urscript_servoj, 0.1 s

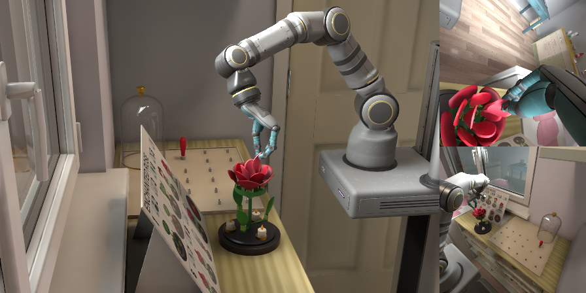R joints 10 29 40 83 17 79 -118, 420 226 230, 15 9 -98, -74 67 -6, 0, tips 12 34 105, 18 44 106, 4 45 105. Torso joints 587. Base. Camera 671 1375 711, -13 -92 -37, -99 13 1
servoj([0.1725, 0.5041, 0.6989, 1.4513, 0.2923, 1.3847, -2.0643])
rq_move(255)
set_thumb([0.012, 0.034, 0.105])
set_index([0.018, 0.044, 0.106])
set_middle([0.004, 0.045, 0.105])
set_torso([0.587])
set_base([0.000, 0.000, 0.0000])

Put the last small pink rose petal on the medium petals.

servoj([0.1749, 0.5182, 0.6944, 1.4848, 0.2872, 1.3417, -2.0853])
set_thumb([0.014, 0.044, 0.101])
set_index([0.017, 0.037, 0.103])
set_middle([0.004, 0.042, 0.103])
set_base([0.000, 0.000, 0.0001])
